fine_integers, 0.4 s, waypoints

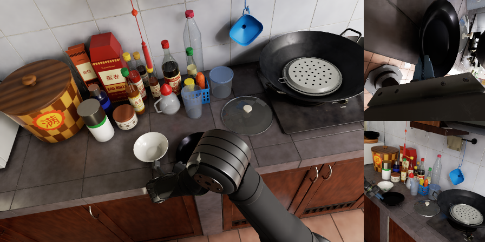R 407 273 872, 56 -47 -69, 52 -45 73, 3. Camera -93 244 1821, 63 3 -78, -12 -98 -13
40661,27342,87194,21515,9907,4367,317

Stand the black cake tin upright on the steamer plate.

39719,26212,102551,21522,10010,4284,0
